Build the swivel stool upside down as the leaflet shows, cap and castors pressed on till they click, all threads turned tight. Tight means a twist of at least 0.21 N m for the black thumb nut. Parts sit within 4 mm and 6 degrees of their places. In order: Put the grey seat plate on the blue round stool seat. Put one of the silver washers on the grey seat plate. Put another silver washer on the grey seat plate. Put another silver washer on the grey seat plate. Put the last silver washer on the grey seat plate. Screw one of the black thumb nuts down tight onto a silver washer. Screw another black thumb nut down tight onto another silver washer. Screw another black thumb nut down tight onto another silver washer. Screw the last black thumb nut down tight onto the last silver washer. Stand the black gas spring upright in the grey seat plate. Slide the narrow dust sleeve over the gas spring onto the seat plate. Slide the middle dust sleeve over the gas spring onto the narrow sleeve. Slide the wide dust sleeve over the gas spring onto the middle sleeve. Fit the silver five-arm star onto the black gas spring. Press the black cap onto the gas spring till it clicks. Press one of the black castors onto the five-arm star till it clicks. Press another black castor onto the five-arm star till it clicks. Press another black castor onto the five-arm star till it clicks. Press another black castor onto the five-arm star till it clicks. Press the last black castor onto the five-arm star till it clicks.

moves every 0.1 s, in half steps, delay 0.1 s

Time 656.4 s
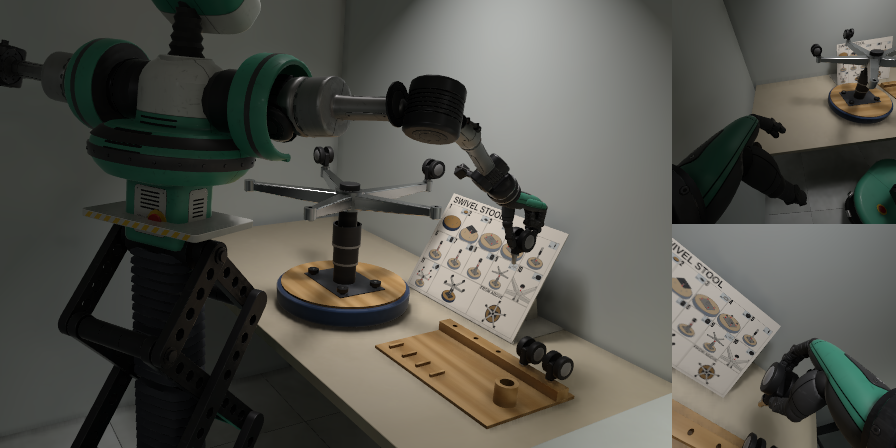C517 R609616627519597514578476557045t514516624i522575625m507576625r490543556l478542551e541539540 L355598739533588465428500430093t515507624i524399625m506399625r490460566l479461559e314542659

R507366520500494500500
R507366520500494500500
R509366520500494500500
R509366520500494500500
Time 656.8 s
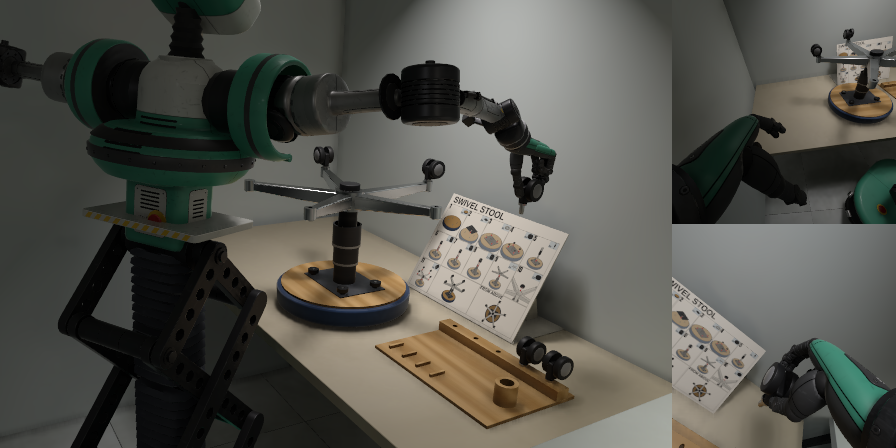C517 R611588632519597514576477560045t514516624i522575625m506576625r490543556l478542551e539533538 L355598739533588466428500430093t515507624i524399625m506399625r490460566l479461559e314542659

R507368520500494500500
R505366524500494500500
R501368528e546586578
R492378532502494500500e546584608
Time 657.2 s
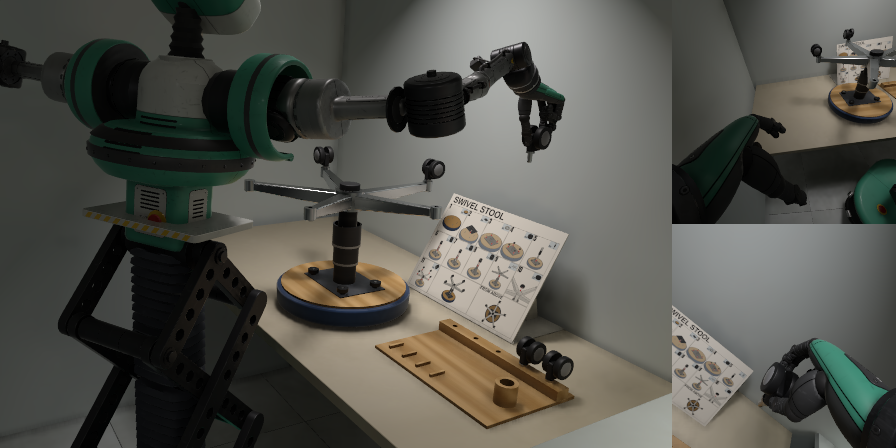C517 R613560636518597515574477564045t514516624i522575625m506576625r490543556l478542551e543539543 L355598739533588466428500430093t515507624i524399625m506399625r490460566l479461559e314542659

R478388545502490500500e536552624
R459416558500476500500e524520609
R443448567498460498500e512500575
R433492563500454496500e504506530
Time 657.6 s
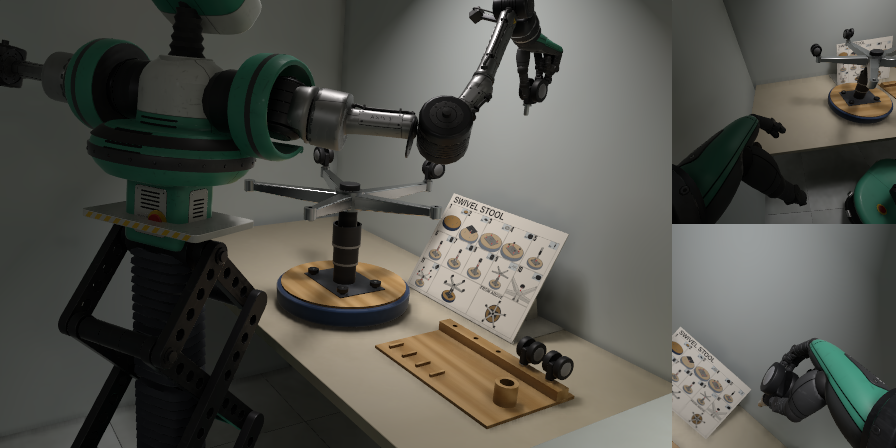C517 R610539644516597517570476568045t514516624i522575625m506576625r490543556l478542551e550551566 L355598739533588465428500430093t515507624i524399625m506399625r490460566l479461559e314542659

R423534556502456498500
R420570544502466500500
R424594532500478500500
R431608520500488500500
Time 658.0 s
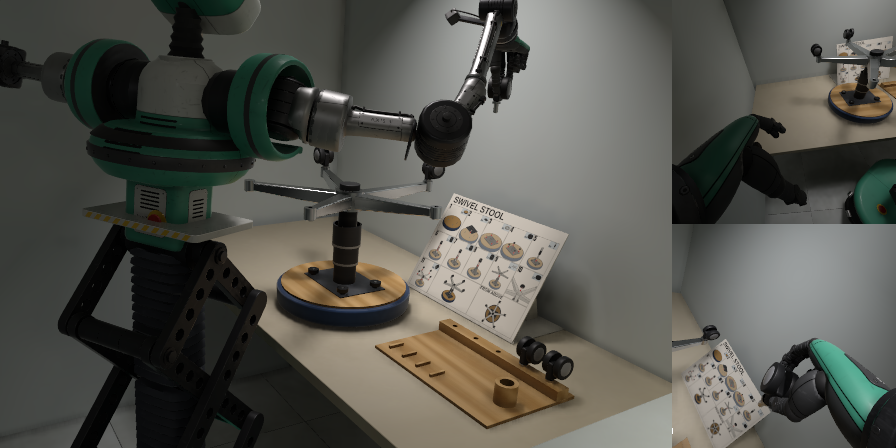C517 R592542658511597522543476587045t514516624i522575625m506576625r490543556l478542551e550554567 L355598739533588465428500430093t515507624i524399625m506399625r490460566l479461559e314542659

R436614509500490500500
R438618505500490500500e467392406
R438622503500488502500e467380436
R444620499502490502500e474416465
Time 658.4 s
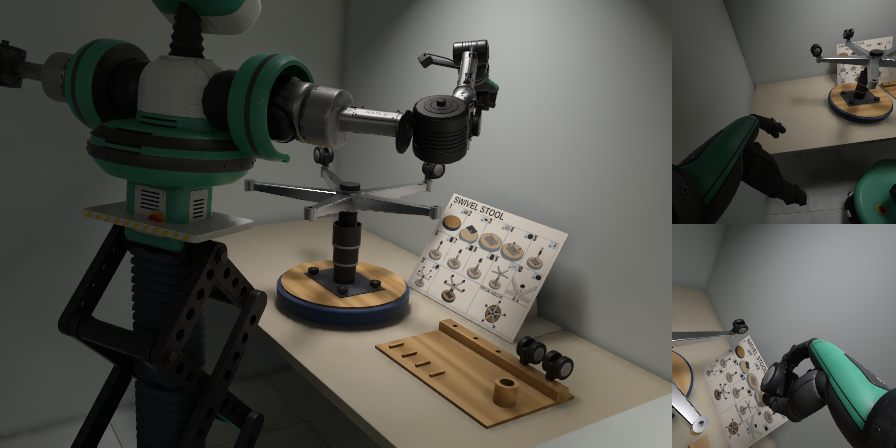C517 R579565660510597522535476591045t514516624i522575625m506576625r490543556l478542551e545545548 L355598739533588465428500430093t515507624i524399625m506399625r490460566l479461559e314542659

R450614499500492502500e487460489
R462592498500492502500e496486496
R476568497
R488538499
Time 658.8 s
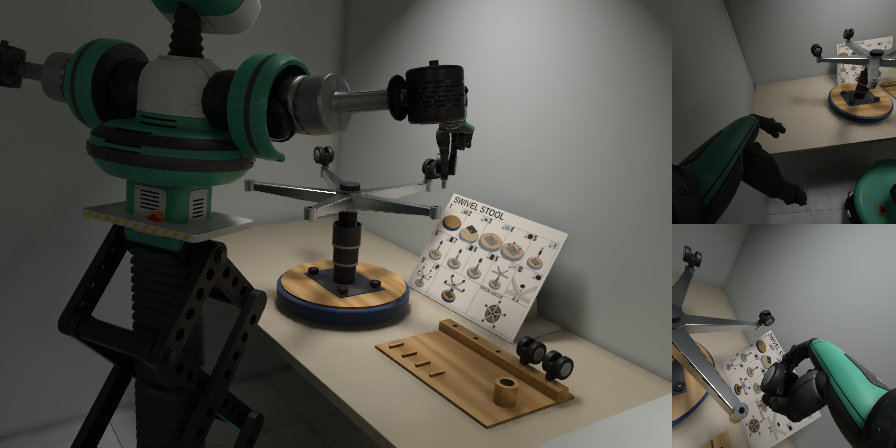C517 R569588660508597523529476593045t514516624i522575625m506576625r490543556l478542551e542534544 L355598739533588465428500430093t515507624i524399625m506399625r490460566l479461559e314542659

hold
R498504498
hold
hold
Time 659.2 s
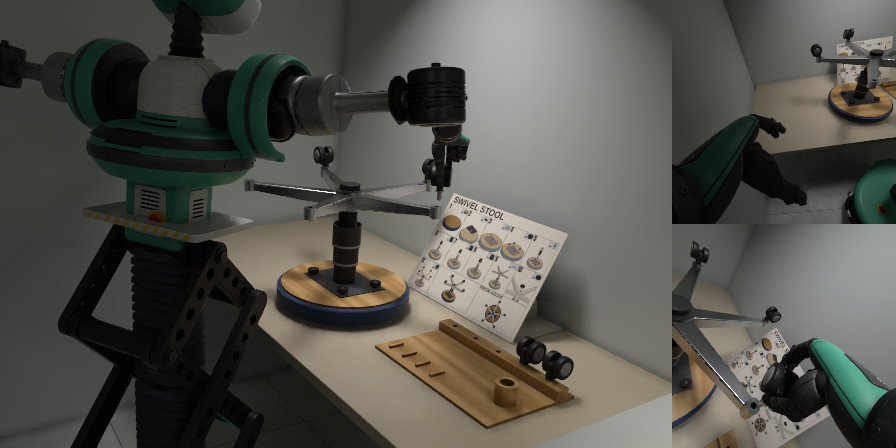C517 R567593659508597523528476593045t514516624i522575625m506576625r490543556l478542551e542535544 L355598739533588466428500430093t515507624i524399625m506399625r490460566l479461559e314542659

hold
hold
R500498500
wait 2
R500506500504500502500
R500512500506500504500
R500514500
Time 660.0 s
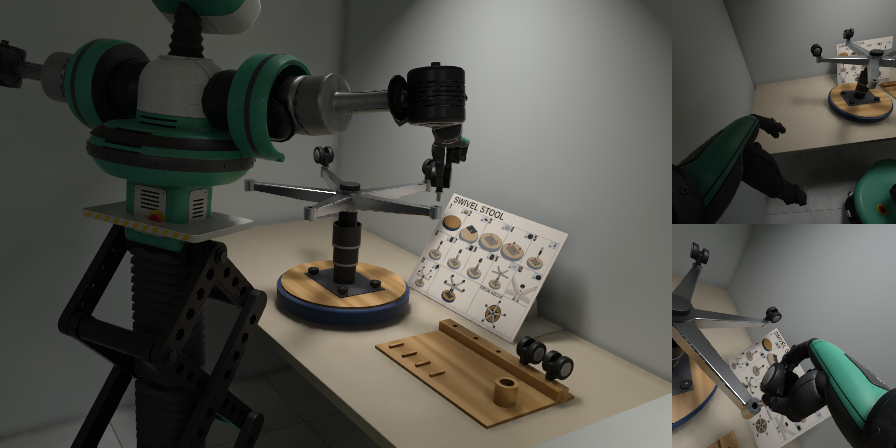C517 R567594659507597525528474592045t514516624i522575625m506576625r490543556l478542551e542535544 L355598739533588466428500430093t515507624i524399625m506399625r490460566l479461559e314542659

R498512502502500502500
R498508502
R500502500
hold
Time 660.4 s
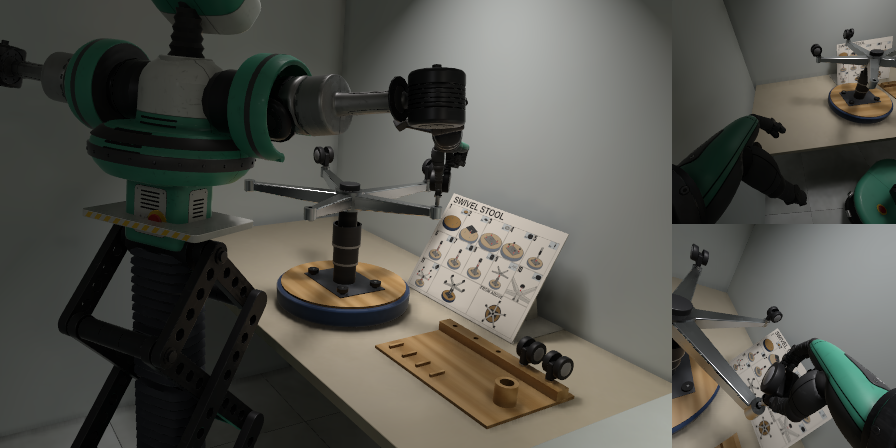C517 R567597660505596526529473592045t514516624i522575625m506576625r490543556l478542551e542535544 L355598739533588466428500430093t515507624i524399625m506399625r490460566l479461559e314542659

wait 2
R500500500
R500502500
R500504498
R500508498
R500508500
